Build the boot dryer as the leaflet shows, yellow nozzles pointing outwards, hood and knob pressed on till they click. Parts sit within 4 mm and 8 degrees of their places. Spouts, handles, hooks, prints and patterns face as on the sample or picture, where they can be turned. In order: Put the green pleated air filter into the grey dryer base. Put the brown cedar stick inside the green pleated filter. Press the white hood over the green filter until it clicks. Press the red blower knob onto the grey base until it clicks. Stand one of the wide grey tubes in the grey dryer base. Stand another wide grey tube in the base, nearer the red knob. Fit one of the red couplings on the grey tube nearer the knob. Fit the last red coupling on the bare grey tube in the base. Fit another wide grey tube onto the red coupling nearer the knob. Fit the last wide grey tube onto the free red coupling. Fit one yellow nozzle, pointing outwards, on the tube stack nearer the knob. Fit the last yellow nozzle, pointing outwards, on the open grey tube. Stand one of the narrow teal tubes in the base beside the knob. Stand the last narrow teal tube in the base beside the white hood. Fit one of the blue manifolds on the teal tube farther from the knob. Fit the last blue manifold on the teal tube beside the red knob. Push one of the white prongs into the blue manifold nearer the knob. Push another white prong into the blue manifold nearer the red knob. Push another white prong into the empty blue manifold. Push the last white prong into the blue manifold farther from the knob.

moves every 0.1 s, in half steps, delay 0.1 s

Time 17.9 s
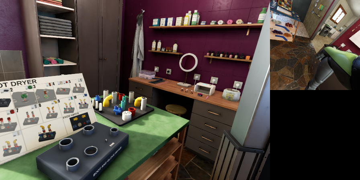C517 R446526260500600500503500400096t515488623i521606624m504606625r487607622e502453316

R503496504 B448504419
B446504418
B445504418
B445504417
B446505417
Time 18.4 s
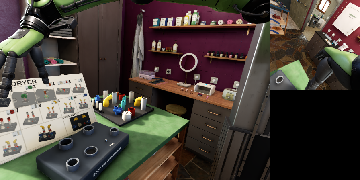C517 R439526346500600500474500404096t515488623i521606624m504606625r487607622e509453382

B448504420
B450504424
B453504429
B456504433
B460503440
